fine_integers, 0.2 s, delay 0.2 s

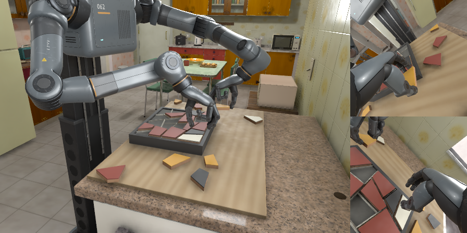R 531 -53 95, 1 0 -100, 90 43 1, 41, tips 17 18 123, 26 76 124, 6 76 124, -13 40 66. L 521 176 95, -3 -1 -100, 94 34 -3, 52, tips 17 -12 123, 27 -80 125, 6 -79 124, -13 -42 57. Base. Camera 846 -752 414, -47 80 -36, 86 51 2
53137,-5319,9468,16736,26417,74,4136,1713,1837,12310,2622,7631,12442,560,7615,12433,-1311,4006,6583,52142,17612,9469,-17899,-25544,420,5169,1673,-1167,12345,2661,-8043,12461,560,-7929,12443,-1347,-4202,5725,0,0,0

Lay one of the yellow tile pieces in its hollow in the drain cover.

59429,-12087,8779,15181,27396,173,4566,1710,1570,12326,2632,7785,12511,560,7781,12454,-1319,4046,6655,49945,12072,9482,-18617,-24839,850,3662,1785,-2608,12160,2620,-7392,12427,560,-7319,12334,-1330,-4171,5740,1,0,3
